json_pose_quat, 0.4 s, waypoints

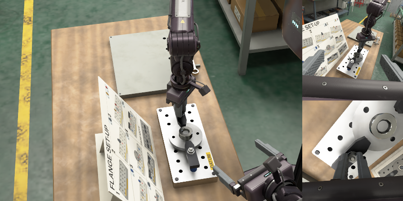R 442 -150 67, 0 0 -100, 82 58 0, 16. L 492 273 340, 11 -95 -28, -98 -15 13, 110. Base. Camera 901 826 1208, -24 -66 -71, -93 38 -4
{"right": {"position": [0.442, -0.150, 0.067], "rotation": [0.003, 0.461, 0.888, 0.000], "gripper": 0.016}, "left": {"position": [0.492, 0.273, 0.340], "rotation": [0.428, 0.632, -0.491, 0.421], "gripper": 0.110}, "base": [0.000, 0.000, 0.000]}

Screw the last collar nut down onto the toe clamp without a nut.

{"right": {"position": [0.441, -0.151, 0.067], "rotation": [0.000, 0.718, 0.696, 0.000], "gripper": 0.000}, "left": {"position": [0.492, 0.272, 0.340], "rotation": [0.427, 0.632, -0.491, 0.421]}}
